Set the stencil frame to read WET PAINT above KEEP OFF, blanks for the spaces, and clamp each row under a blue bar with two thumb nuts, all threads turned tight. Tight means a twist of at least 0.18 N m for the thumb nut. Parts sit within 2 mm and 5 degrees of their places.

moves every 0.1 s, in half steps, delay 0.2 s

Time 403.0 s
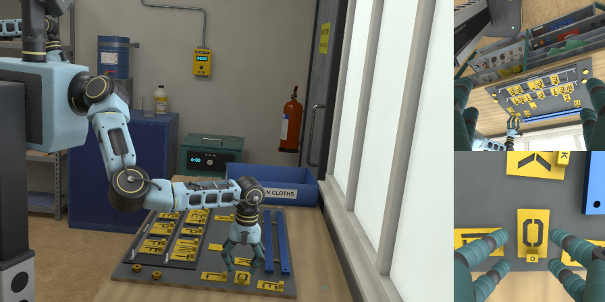C513 R518645545500599511599501490041t519471631i519528631m481528631r481471631e444587519 L360548654531594485544500590112t519566631i519434631m481434631r481566631e268511657

hold
hold
R498512500t500504500i500495500m500495500r500504500
R498522500
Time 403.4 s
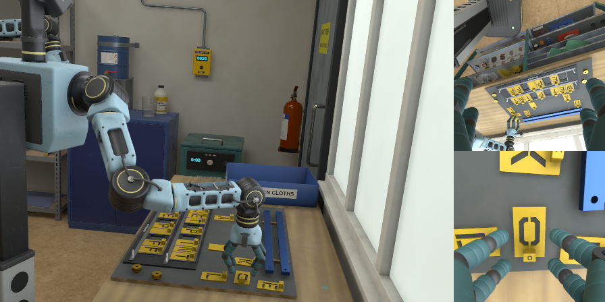C513 R519646545501599511599500488041t519471631i519528631m481528631r481471631e444587519 L360548654531594485544500590112t519566631i519434631m481434631r481566631e268511657

R498528500498502500500t500504500r500504500
R498526500i500497500m500496500r500503500
Rt500507498i500489497m500489497r500511497
Rt500502500i500497500m500496500r500503500
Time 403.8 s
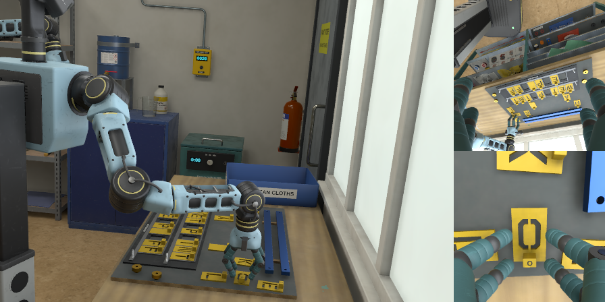C513 R519649545501599510599500488032t519476631i519524631m481524631r481475631e444588520 L360548654531594485544500590112t519566631i519434631m481434631r481566631e268511657

R498502498t500499501i500502501m500502501r500499501
Rm500505501
hold
Rm500502500
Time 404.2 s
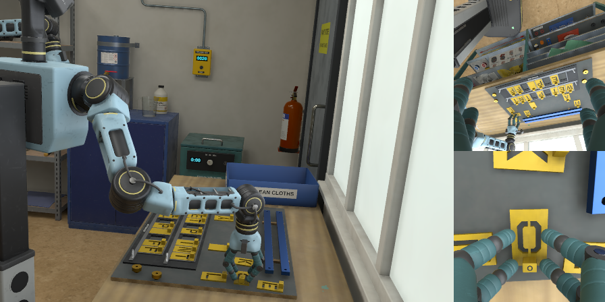C513 R519651545501600510599500488027t519478631i519521631m481520631r481479631e444588521 L360548654531594485544500590112t519566631i519434631m481434631r481566631e268511657

Rm500491499r500508500
Rm500487496r500513496
Rm500487496r500513496
Rm500487495r500513495
Rm500487495r500513495
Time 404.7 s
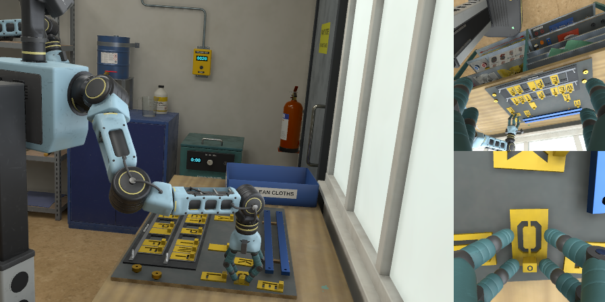C513 R519651545501600510599500488030t519477631i519523631m481516630r481483631e444588521 L360548654531594485544500590112t519566631i519434631m481434631r481566631e268511657

hold
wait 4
R484468512500488500500
R466440530500476500500
R436430555500454500500
